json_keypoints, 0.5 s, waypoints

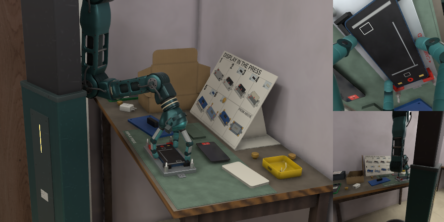R 161 -280 30, 0 0 -100, -11 99 0, 107, tips 0 -64 152, 50 29 154, -56 32 152. Base. Camera -915 -1381 731, 65 68 -34, 73 -68 2
{"arm": {"points": [160.6, -280.6, 150.3, 167.9, -343.4, 30.0, 153.9, -216.9, 30.5], "thumb": [0.0, -64.1, 152.4], "index": [49.7, 28.7, 153.5], "middle": [-55.8, 32.2, 152.1]}, "base": [0.0, 0.0, 0.000]}

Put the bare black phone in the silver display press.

{"arm": {"points": [159.7, -279.9, 164.1, 168.0, -346.0, 44.0, 153.3, -213.2, 44.2], "thumb": [0.0, -67.1, 152.4], "index": [52.6, 30.2, 153.4], "middle": [-59.1, 34.4, 152.1]}}
